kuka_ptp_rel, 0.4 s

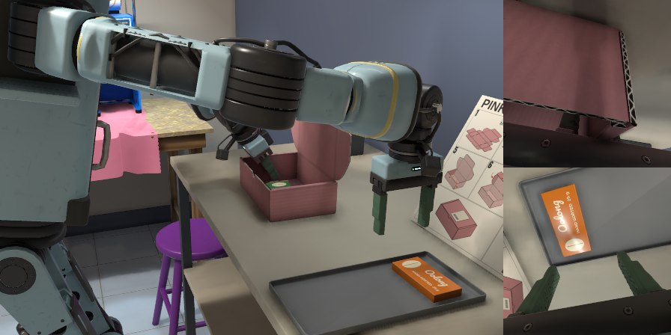R joints 90 47 -91 69 86 -79 -68, 552 -386 99, 0 0 -100, -100 -1 0, 79. L joints 75 30 -93 98 33 -69 79, 512 115 24, 51 -2 -86, 4 100 0, 17. Torso joints 499. Base. Camera 33 -1086 494, 31 89 -33, 94 -34 -1

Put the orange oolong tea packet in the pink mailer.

R: PTP_REL {A1 -2.61, A2 -4.45, A3 0.74, A4 -16.69, A5 1.76, A6 2.78, A7 -13.29}
L: PTP_REL {A1 0.12, A2 0.10, A3 0.05, A4 0.28, A5 -0.05, A6 -0.17, A7 0.07}
L: GRIP(15.9)
